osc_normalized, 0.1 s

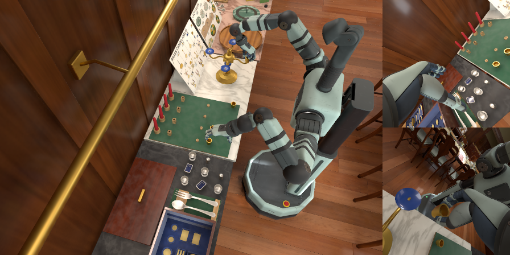R 447 -289 250, 1 0 -100, -100 9 -1, 24, tips 12 20 104, 20 57 105, 5 56 105, -8 36 47. L 424 370 354, 0 0 -100, -100 -1 0, 81, tips 13 10 103, 18 -89 104, 3 -89 105, -11 -90 102. Base. Camera 298 975 1344, 22 -51 -83, -93 -36 -2

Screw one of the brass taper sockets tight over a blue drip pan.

[0.001, -0.136, -0.004, -0.004, -0.005, 0.162, 0.78, 0.000, 0.000, 0.000, 0.000, 0.000, 0.000, 0.000, 0.000, 0.000, 0.000, 0.000, 0.000, 0.000, -0.002, 0.001, 0.000, 0.000, 0.000, -1.00, 0.000, 0.000, 0.000, 0.000, 0.000, 0.000, 0.000, 0.000, 0.000, 0.000, 0.000, 0.000, 0.000, 0.000, 0.000]
